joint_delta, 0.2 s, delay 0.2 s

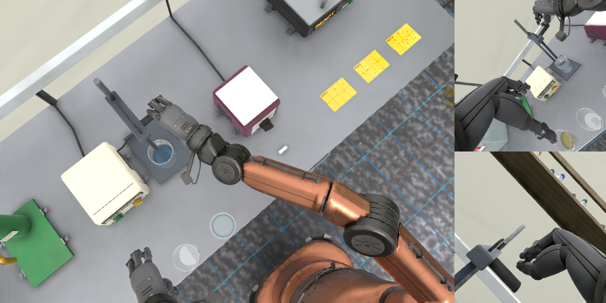R joints -14 64 12 47 17 -22 -46, 803 45 334, 82 17 -54, 53 11 84, 4, tips 13 24 104, 18 39 105, 4 42 105, -10 42 102. L joints -22 10 -20 88 -20 47 5, 522 237 356, 0 0 -100, -100 0 0, 81, tips 13 10 103, 18 -89 104, 3 -89 105, -11 -90 102. Torso joints 104. Camera 503 72 1074, 16 -13 -98, -65 -76 -1

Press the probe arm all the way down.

R508539508461471504517496t500507500i500503501m500500500r500500500
